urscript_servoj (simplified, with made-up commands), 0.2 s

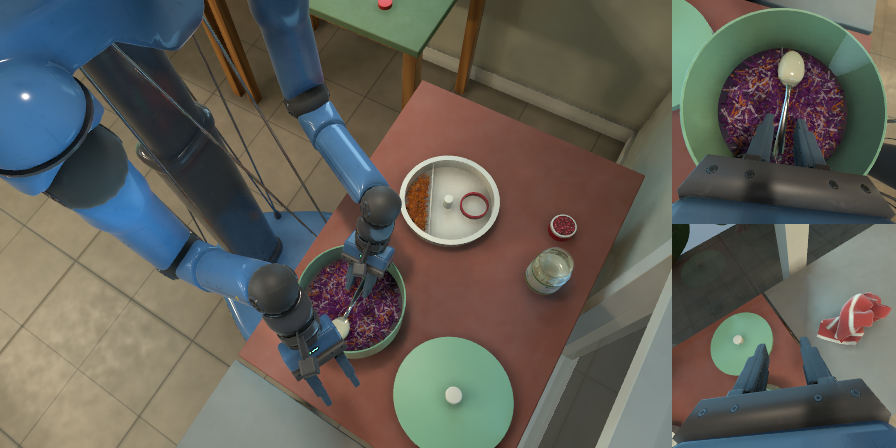R joints -3 -8 139 -18 -93 -159, 466 -268 259, 60 -29 -74, -43 -90 0, 44. L joints -30 -4 106 25 -86 124, 373 -62 84, 2 -50 -87, -100 -4 0, 30. Torso joints 785. Base. Camera 585 -298 1163, -28 28 -92, 85 52 -10
right: servoj([-0.0494, -0.1370, 2.4248, -0.3226, -1.6157, -2.7739])
right: rq_move(135)
left: servoj([-0.5231, -0.0636, 1.8541, 0.4376, -1.4948, 2.1625])
left: rq_move(175)
set_torso([0.785])
set_base([0.000, 0.000, 0.0000])

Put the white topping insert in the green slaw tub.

right: servoj([-0.1714, -0.1750, 2.4006, -0.3349, -1.5633, -2.7383])
left: servoj([-0.5164, -0.0463, 1.9693, 0.4359, -1.6154, 2.2211])
